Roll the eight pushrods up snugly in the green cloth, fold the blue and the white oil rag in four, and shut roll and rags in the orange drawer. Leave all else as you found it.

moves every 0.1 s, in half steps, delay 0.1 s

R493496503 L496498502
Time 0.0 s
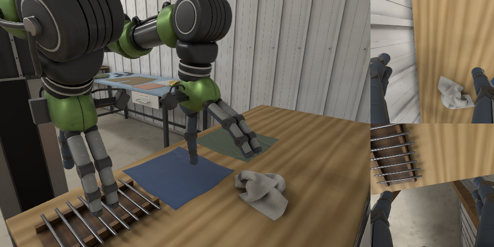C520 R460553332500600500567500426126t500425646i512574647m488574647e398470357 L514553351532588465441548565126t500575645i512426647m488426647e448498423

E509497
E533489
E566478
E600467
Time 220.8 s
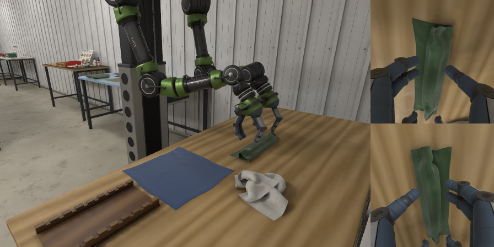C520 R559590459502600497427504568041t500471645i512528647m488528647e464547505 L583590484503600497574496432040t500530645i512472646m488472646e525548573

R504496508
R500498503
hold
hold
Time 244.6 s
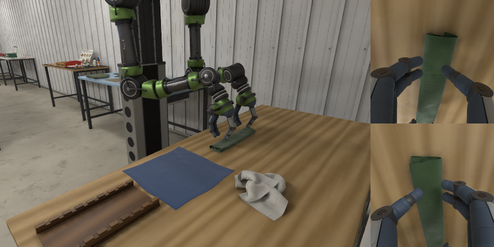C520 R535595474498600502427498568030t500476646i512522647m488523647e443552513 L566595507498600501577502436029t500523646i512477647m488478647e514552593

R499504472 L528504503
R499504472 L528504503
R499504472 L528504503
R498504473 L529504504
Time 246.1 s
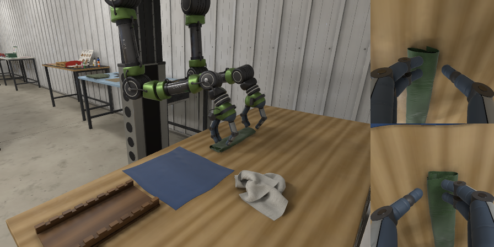C520 R535596464498600501427498568030t500476646i512523647m488523647e445552511 L576596507498600501577502436030t500524646i512477647m488478647e516552590

R484502515t500506500i500495500 L485500514500498500500t500495500i500505500m500505500
R477502520502500501500t500504499i500497499m500497499 L480502520t500499500i500501500m500501500
R475502524t500509497i500493498m500493498 L478502523t500493498i500505499m500505499
R472502524t500501500i500498500m500499500 L476502525502500501500t500498500i500502500m500502500
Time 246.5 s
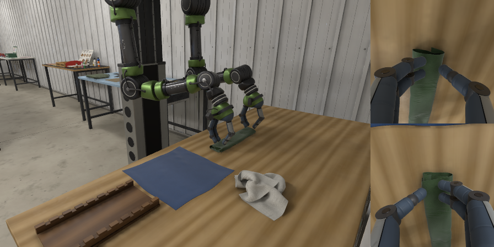C520 R533597466498600502427498568017t500483645i512517646m488517646e443552513 L574597510498600501577502437020t500519646i512482647m488482647e515552592

R475504524 L475504524t500495498i500504499m500504499
R477506520m500502501 L477508520t500501500i500499500m500499500
R482512517 L482512517t500501500i500500501m500499500
R486516512 L489516512i500499501
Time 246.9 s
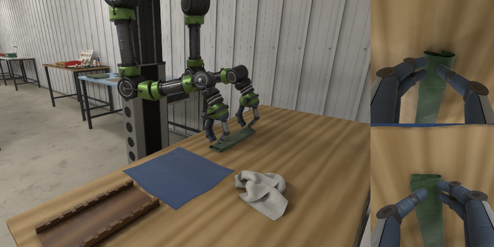C520 R529598470498600502427497568015t500484645i512515646m488516647e439552514 L570598513498600502577503437014t500515644i512484646m488485646e513552595

R492520507 L492518507t500501501
R494520505 L496520505
R496520502 L496520505
R496518502 L498518503
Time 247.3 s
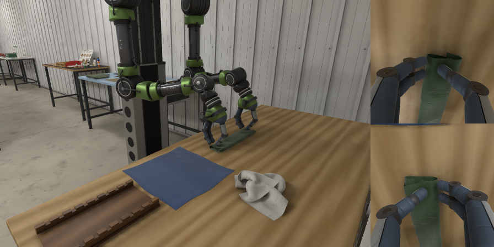C520 R528601471498600502427497568015t500483646i512516646m488516647e437552515 L569601514498600502577503437016t500517645i512484647m488484646e512552597

R499516502 L498516503
R499514502 L499514502
R499512502 L499512502
L499508502
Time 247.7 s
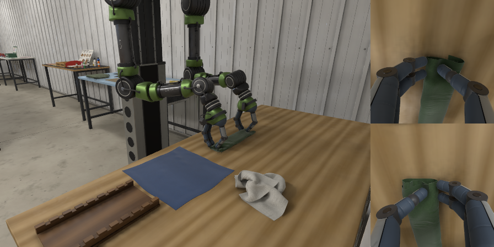C520 R528603471498600502427497568015t500484645i512516646m488516647e437552516 L569603514498600502577503437016t500517645i512484647m488484646e511552598

R497508500502500501500t500499500
Lt500501501
hold
Rt500498501 Lt500502501
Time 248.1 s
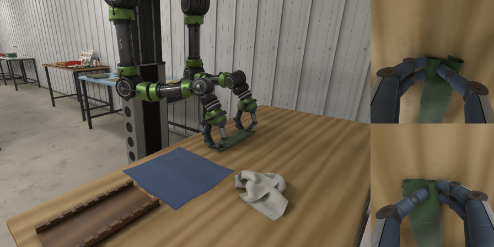C520 R528604471498600502427497568014t500484645i512516646m488516647e437552515 L569604514498600502577502437015t500516645i512484647m488484646e511552598

Rt500497501
Lt500503501
Rt500497502
Rt500497502
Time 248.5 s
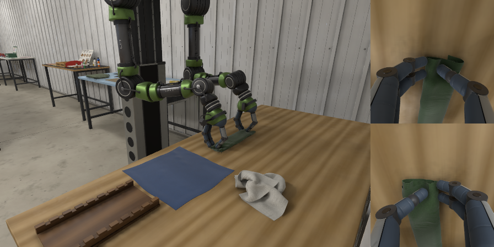C520 R528604471498600502427497568015t500484645i512516646m488516647e437552515 L569604514498600502577502437015t500516645i512484647m488484646e511552598

R499506502t500502501i500495500m500495500 L499506502t500497501i500506500m500504501
R500506500t500504501 L500506500
R501506498500500503500m500495500 L501506498t500496500m500505500
R501506498t500504500i500495500m500494500 L501506498502500504500t500496500i500506499m500506499
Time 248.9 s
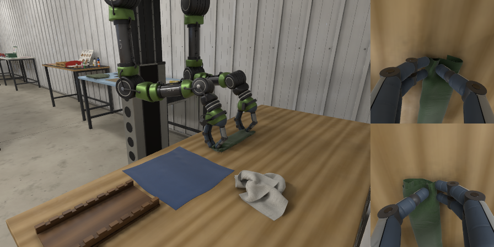C520 R528604471498600502427497568009t500486645i512512647m488513647e437552515 L569604514498600502577502437010t500514645i512488647m488486647e511552598

R501506498502500504500t500505500i500495500m500494500 L501506498t500496500i500506499m500507499
R501506498i500495500m500494500 L502506497504500505500i500506500
R500506497504500505500t500499500i500494499m500493499 L502506497t500502501i500505500m500506500
R500506497504500505500i500493499m500492499 L504506498504500505500i500505500m500507499
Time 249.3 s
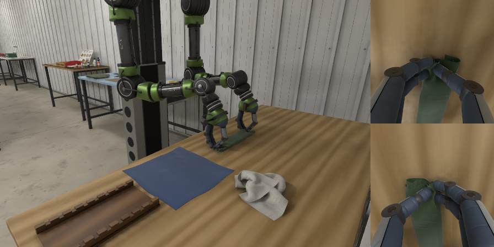C520 R529604470497600503427496568002t500490645i512510648m488510648e438552515 L570604513497600502577504437002t500510645i512493647m488489648e512552596

R502506497i500492499m500497499 Li500506500m500508499
R502506497503500502500 L501506498503500502500t500496499i500505498m500507497
Rt500503499i500494497m500493497 Lt500486494i500512494m500514493
Rt500513494i500487493m500485493 Lt500477488i500518489m500521489
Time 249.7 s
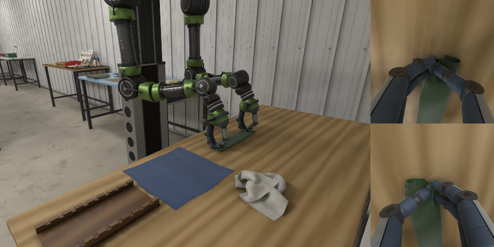C520 R529604470495600504427494568002t500488645i512507648m488508648e440552514 L570604513495600504577506437000t500510645i512496647m488492648e513552595

Rt500521489i500480489m500479490 L500506500t500476486i500520488m500522488
Rt500522487i500480489m500478488 Lt500477487
Rt500521488 Li500520489
Rt500520489m500480489
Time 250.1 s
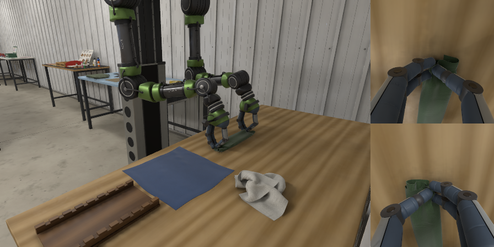C520 R529604470495600505427493568000t500492643i512504646m488504646e440552514 L570604513495600504577506437000t500508644i512496646m488493647e513552594

hold
hold
hold
hold
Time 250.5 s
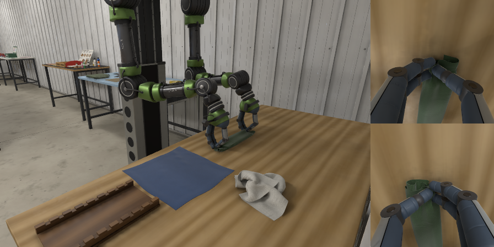C520 R529604470495600505427493568000t500493643i512504646m488504646e440552514 L570604513495600504577506437000t500508644i512496647m488493647e513552594

hold
hold
hold
hold
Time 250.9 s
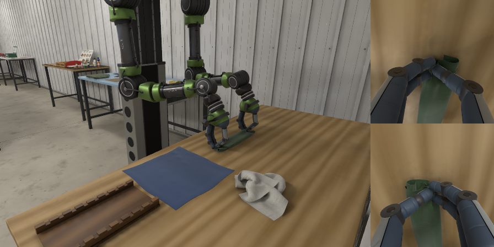C520 R529604470495600505427493568000t500493643i512504646m488504646e440552514 L570604513495600504577506437000t500508644i512496647m488493647e513552594

hold
hold
hold
hold
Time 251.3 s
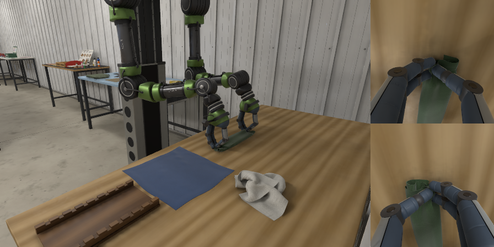C520 R529604470495600505427493568000t500493643i512504646m488504646e440552514 L570604513495600504577506437000t500508644i512496647m488493647e513552594

hold
hold
hold
hold
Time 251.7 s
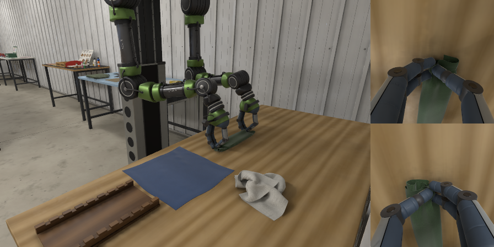C520 R529604470495600505427493568000t500493643i512504646m488504646e440552514 L570604513495600504577506437000t500508644i512496647m488493647e513552594

hold
hold
hold
hold
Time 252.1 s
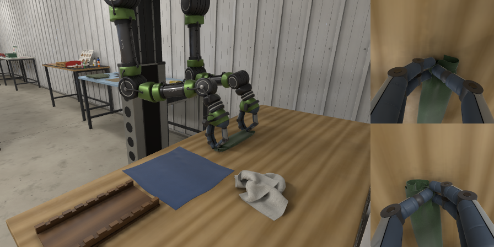C520 R529604470495600505427493568000t500493643i512504646m488504646e440552514 L570604513495600504577506437000t500508644i512496647m488493647e513552594

hold
hold
hold
hold
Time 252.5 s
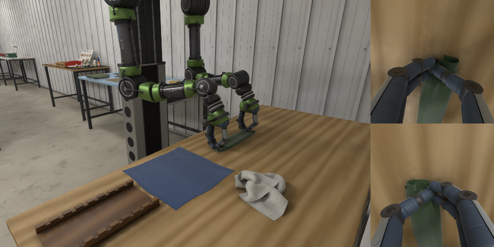C520 R529604470495600505427493568000t500493643i512504646m488504646e440552514 L570604513495600504577506437000t500508644i512496647m488493647e513552594

hold
hold
hold
hold
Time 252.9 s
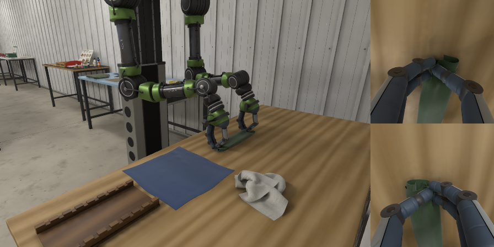C520 R529604470495600505427493568000t500493643i512504646m488504646e440552514 L570604513495600504577506437000t500508644i512496647m488493647e513552594

hold
hold
hold
hold
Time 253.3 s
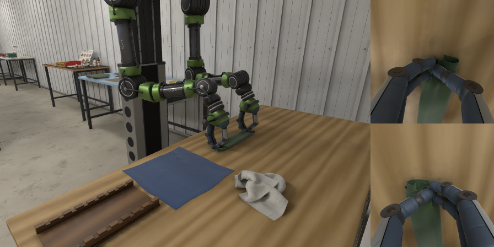C520 R529604470495600505427493568000t500493643i512504646m488504646e440552514 L570604513495600504577506437000t500508644i512496647m488493647e513552594

hold
hold
hold
hold
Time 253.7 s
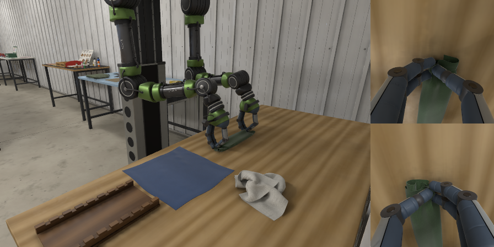C520 R529604470495600505427493568000t500493643i512504646m488504646e440552514 L570604513495600504577506437000t500508644i512496647m488493647e513552594

hold
hold
hold
hold
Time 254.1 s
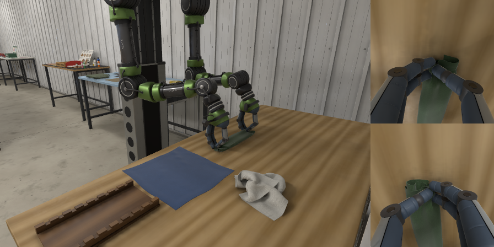C520 R529604470495600505427493568000t500493643i512504646m488504646e440552514 L570604513495600504577506437000t500508644i512496647m488493647e513552594

hold
hold
hold
hold
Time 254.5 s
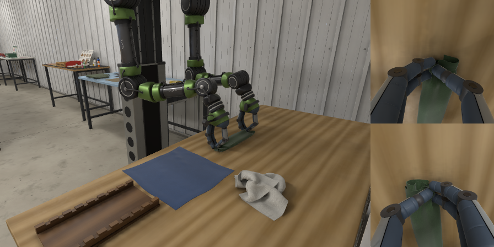C520 R529604470495600505427493568000t500493643i512504646m488504646e440552514 L570604513495600504577506437000t500508644i512496647m488493647e513552594

hold
hold
hold
hold
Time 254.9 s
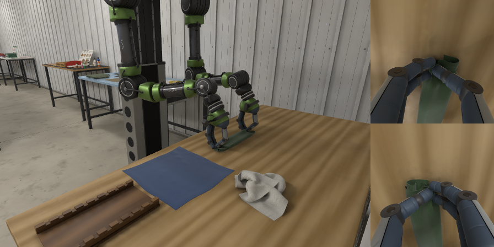C520 R529604470495600505427493568000t500493643i512504646m488504646e440552514 L570604513495600504577506437000t500508644i512496647m488493647e513552594

hold
hold
hold
hold
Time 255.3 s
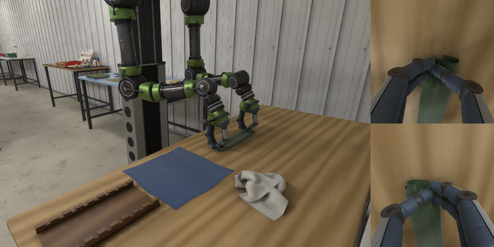C520 R529604470495600505427493568000t500493643i512504646m488504646e440552514 L570604513495600504577506437000t500508644i512496647m488493647e513552594

hold
R500500500 L500502500
R500496500 L500498500
R501492498 L500494500502500501500
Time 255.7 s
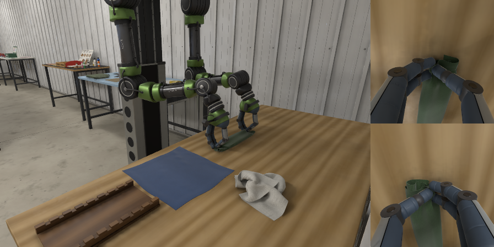C520 R529604470495600505427493568000t500493643i512504646m488504646e440552514 L570604513495600504577507437000t500508644i512496647m488493647e513552594

R501488498502500501500 L501490498
R501486498 L501486498
R501484498 L501484498500500503500
R501484498502500501500 L501484498
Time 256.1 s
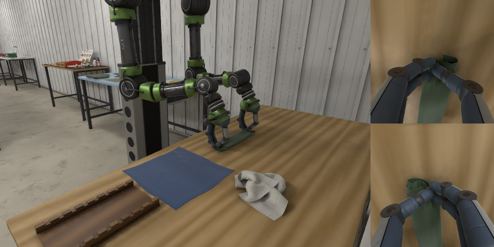C520 R530602469494600506427492568000t500492643i512504646m488504646e441552513 L571602513494600505577508437000t500508644i512496647m488494646e514552594

R502484497 L501484498
R504486495502500504500 L502484497503500502500
R505486494504500505500 L504484495505500504500
R505486494505500506500 L505484494505500506500
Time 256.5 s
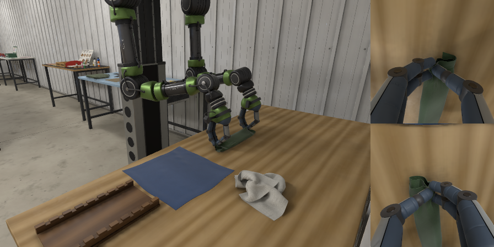C520 R530600469493600506427491568000t500493643i512504646m488504646e443552513 L571600512493600506577509437000t500508644i512496646m488495646e515552592

R508486493505502506500 L508486493505500506500
R508484493505502506500 L508486493505500506500
R508486493505500506500 L508486493505498506500
R509486492505500506500 L508486493505498506500
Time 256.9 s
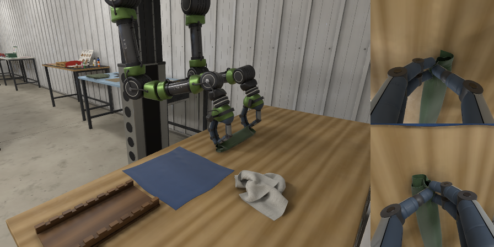C520 R531598467490599510428486568000t500493643i512504646m488504646e446552511 L572598511489599509576514437000t500508644i512496646m488495646e517552589

R509488492506500505500 L509488492505500506500
R510490490506500505500 L510490490505500506500
R510490490506500505500 L513490490505500506500
R511492488505500506500 L513492490505500506500
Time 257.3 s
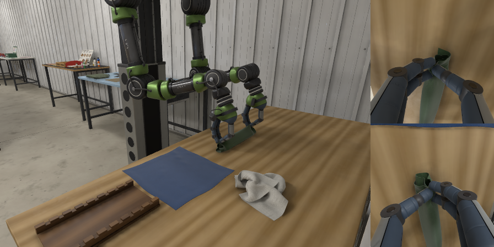C520 R533596466487598513428481567000t500493643i512504646m488504646e451551509 L574596509486598512576519438000t500508644i512496646m488495646e520551585

R511492488505500506500 L513492490504500505500
R511494488504500505500 L510494490504500505500
R510494490504500505500 L510492490504500505500
R510494490504500505500 L510494490504500505500
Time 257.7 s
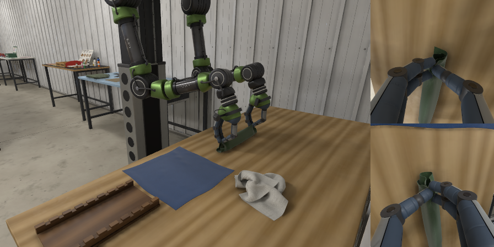C520 R535595464483597516429477567000t500493643i512504646m488504646e455550506 L576595507482597514575523438000t500508644i512496646m488495646e523550581

R509494492 L509494492504500505500
R506494495503500502500 L506496495
hold
R500498500
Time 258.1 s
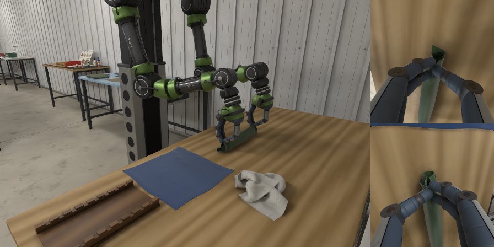C520 R536595463481597518430474566000t500493643i512504646m488504646e458549504 L577595506480597516575526439000t500508644i512496646m488495646e525549578

hold
hold
R500498500 L500498500
R502498497 L502498497
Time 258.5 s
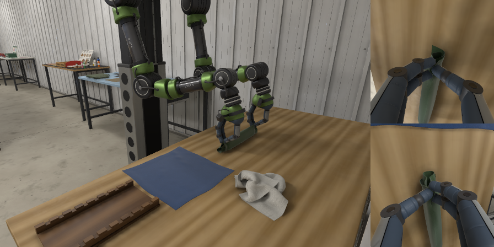C520 R536595463481596518430474566000t500493643i512504646m488504646e459549504 L577595506480597516575526439000t500508644i512496646m488495646e526549577

R506500495 L506500495
R508502493 L508500493
R509502492 L509502492
R510502490 L510502490
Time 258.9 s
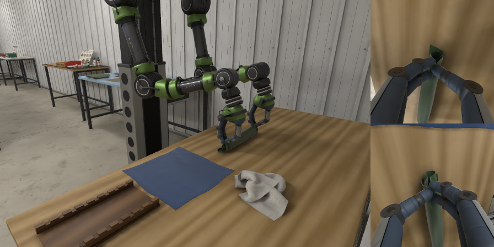C520 R538595462481596518430474566000t500493643i512504646m488504646e460548503 L578595505480597516575526439000t500508644i512496646m488495646e526549576

R511502488 L511502488
R511502488 L513502490
R511502488 L513502490m500519490
R511502488 L513502490
